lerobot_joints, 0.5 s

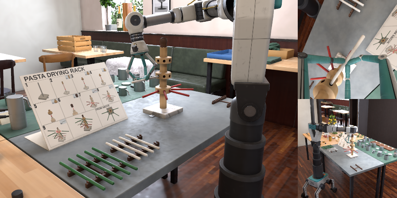R joints 90 70 -98 99 -83 88 -127, 427 -331 172, -19 8 -98, 89 -40 -21, 5, tips 0 -13 167, 4 4 166, -6 4 166. Torso joints 367. Base. Camera 81 817 470, 26 -92 -29, -96 -27 -1
{"j1.pos": 90.1, "j2.pos": 70.0, "j3.pos": -98.0, "j4.pos": 99.4, "j5.pos": -82.8, "j6.pos": 88.2, "j7.pos": -127.3, "grip.pos": 3, "thumb_x.pos": 0.0, "thumb_y.pos": -13.4, "thumb_z.pos": 166.7, "index_x.pos": 3.5, "index_y.pos": 4.1, "index_z.pos": 166.5, "middle_x.pos": -5.8, "middle_y.pos": 4.5, "middle_z.pos": 166.0, "t1.pos": 367.4, "forward.pos": 0.0, "left.pos": 0.0, "turn_left.pos": 0.0}

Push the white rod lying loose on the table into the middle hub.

{"j1.pos": 90.0, "j2.pos": 71.7, "j3.pos": -97.8, "j4.pos": 99.8, "j5.pos": -83.0, "j6.pos": 88.5, "j7.pos": -128.5, "grip.pos": 0, "thumb_x.pos": 0.0, "thumb_y.pos": -6.4, "thumb_z.pos": 163.8, "index_x.pos": -4.4, "index_y.pos": -2.0, "index_z.pos": 160.4, "middle_x.pos": 0.9, "middle_y.pos": -0.7, "middle_z.pos": 161.8, "t1.pos": 367.4, "forward.pos": 0.0, "left.pos": 0.0, "turn_left.pos": 0.0}
